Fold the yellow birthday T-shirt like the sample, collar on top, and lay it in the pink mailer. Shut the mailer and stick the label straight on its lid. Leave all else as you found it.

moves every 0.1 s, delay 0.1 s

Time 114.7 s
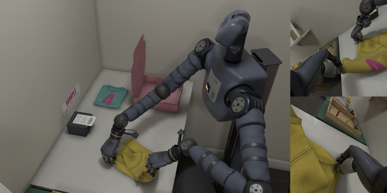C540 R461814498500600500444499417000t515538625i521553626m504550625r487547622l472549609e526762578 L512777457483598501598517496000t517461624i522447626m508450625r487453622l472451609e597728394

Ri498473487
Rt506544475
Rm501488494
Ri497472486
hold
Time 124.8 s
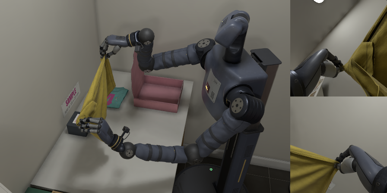C540 R455690555443582503418443505000t516539625i522553627m509551626r487547622l472549609e505730598 L438719472402491515491600502000t517460624i522447626m507449626r487453622l472451609e557770473

hold
hold
L500500500
R501500501 L497500501e497499496
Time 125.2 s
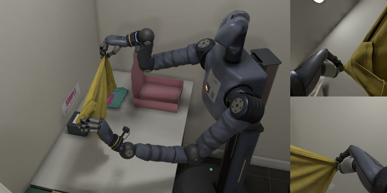C540 R455690555443582503418443505000t516539625i522553627m509551626r487547622l472549609e506730598 L438719472402491515491600502000t517460624i522447626m507449626r487453622l472451609e557770473

R501502501 L491500502e493496495
R500505502500501499500 L482500503e486490495
R500508502 L474500504e479484494
R500513503500501498500 L467501505e474478494
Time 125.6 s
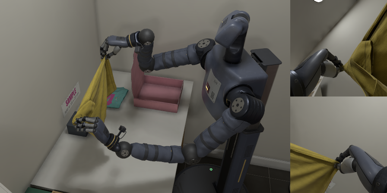C540 R455692555443582504418443506000t516539625i522553627m509551626r487547622l472549609e506731599 L431719473402491515491600502000t517460624i522447626m507449626r487453622l472451609e552766471

R501518504500502498500 L465502506e471474495
R501525506500502498500 L471503506e475476496
R502532507500502497500 L480505504e483482496
R502536508500503497500 L493508501e494494495
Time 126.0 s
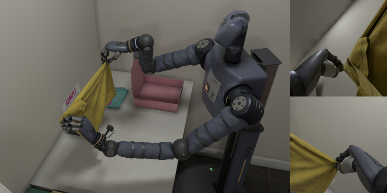C540 R455703558447585505416447508000t516539625i522553627m509551626r487547622l472549609e510738602 L418721475402491515491600502000t517460624i522447626m507449626r487453622l472451609e541756469

R502537508500502498500 L504512499e505505494
R502537507500502498500 L511515498e511511493
R502537506 L514516499e514513492
R504537505500501499500 L518517499500500499500e519517491
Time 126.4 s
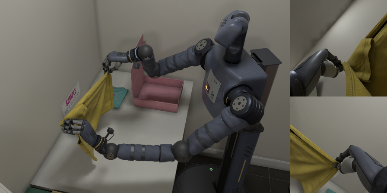C540 R456719561449586507415449511000t516539625i522553627m509551626r487547622l472549609e519749608 L422727475402491515491600502000t517460624i522447626m507449626r487453622l472451609e544759466

R507538504500501499500 L522516498500500498500
R511535502 L529514496499500497500
R515532502 L536513495499500497500
R518528502e522512514 L539512495500500497500
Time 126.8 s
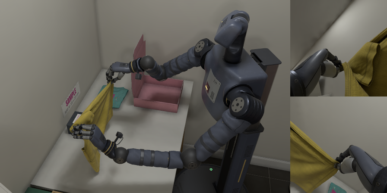C540 R460735562450586507415449512000t516539625i522553627m509551626r487547622l472549609e529757614 L433734474401495515495600501000t517460624i522447626m507449626r487453622l472451609e557769462

R519526501 L538511495500500497500
R519525501 L537513494499500497500
R520525501 L536516494499500496500
R521525500 L535518494500500496500
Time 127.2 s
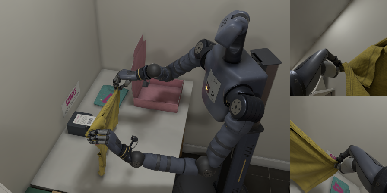C540 R469746562450586507415449512000t516539625i522553627m509551626r487547622l472549609e539762619 L449740472401501515501600500000t517460624i522447626m507449626r487453622l472451609e574777459

R523524499 L533520495500500496500
R524522498 L531522495499500495500
R524521497e520506507 L530523495499500495500
R525520496e519506506 L530525494499499495500
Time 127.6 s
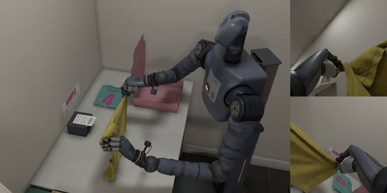C540 R479756561450586507415449512000t516539625i522553627m509551626r487547622l472549609e549766622 L462750470401508515508600499000t517460624i522447626m507449626r487453622l472451609e589781456

R525520496e520507504 L529526495499499495500
R525520496e521506503 L528526495499499495500
R525519496e521505503 L528526495499500494500
R525520496e521505504 L529526495499500494500
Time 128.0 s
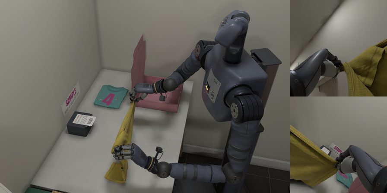C540 R490765559450586507415449512000t516539625i522553627m509551626r487547622l472549609e558769624 L474762468402517514517599498000t517460624i522447626m507449626r487453622l472451609e603782455

R525521496e521504505 L529525495499499494500
R524522496 L529525496499499492500
R523523497500499500500 L529524496499499490500
R523523498 L529525495499499490500
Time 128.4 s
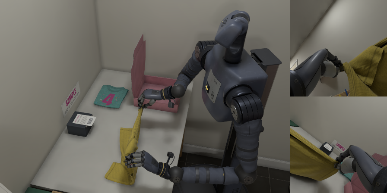C540 R500775557450586507415449511000t516539625i522553627m509551626r487547622l472549609e568770626 L487773466405528512528596497000t517460624i522447626m507449626r487453622l472451609e617780454

R523523498500499499500 L528525496499499490500
R522524498500499499500 L527525496499499489500
R522524498500499500500 L527524496499499489500
R524524497500499500500e516497506 L528524495498499490500
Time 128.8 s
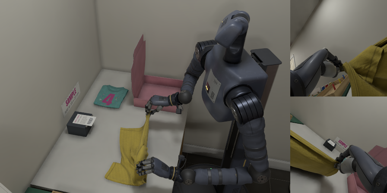C540 R510785556450586506414450510000t516539625i522553627m509551626r487547622l472549609e577769629 L499785464410543511543590496000t517460624i522447626m507449626r487453622l472451609e630776453

R525524497 L529523496498499490500
R525524497500499499500 L530522496499499489500
R526524497500498499500 L530521496499498488500
R527524496500498498500 L531520496499498487500
